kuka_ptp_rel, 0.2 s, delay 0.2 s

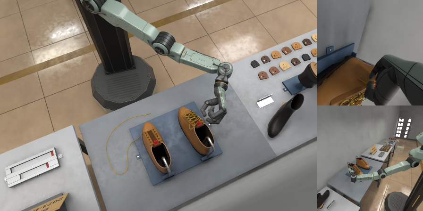R joints -49 65 29 -79 -81 7, 754 390 156, 35 -90 -27, 94 34 7, 1, tips 22 42 128, 24 71 131, 8 53 89, -14 49 80. Torso joints 460. Camera 1082 100 1236, -38 8 -92, 23 97 -2

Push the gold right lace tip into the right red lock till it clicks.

PTP_REL {A1 0.05, A2 -0.77, A3 -0.36, A4 -1.51, A5 -0.03, A6 2.18}
GRIP(0.1)
